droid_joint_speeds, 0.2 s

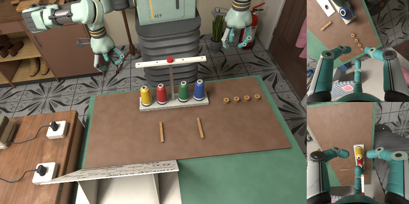R joints 102 62 -83 133 -116 122 66, 348 -274 300, 0 0 -100, -80 59 0, 46, tips 0 -31 132, 27 16 132, -26 16 133. L joints 135 52 -120 130 -94 95 -142, 355 241 331, 0 0 -100, -100 3 0, 38, tips 0 27 146, 23 -14 146, -23 -13 146. Torso joints 419. Base. Camera 1073 -63 878, -64 -5 -76, 6 99 -12

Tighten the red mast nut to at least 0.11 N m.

[0.00, 0.00, 0.00, -0.01, 0.00, 0.00, -0.01, 0.68, 0.000, 0.000, 0.000, 0.000, 0.000, 0.000, 0.000, 0.000, 0.000, 0.05, 0.15, -0.08, -0.05, -0.09, 0.14, -0.22, 0.73, 0.000, 0.000, 0.000, 0.000, 0.000, 0.000, 0.000, 0.000, 0.000, 0.000, 0.000, 0.000, 0.00]
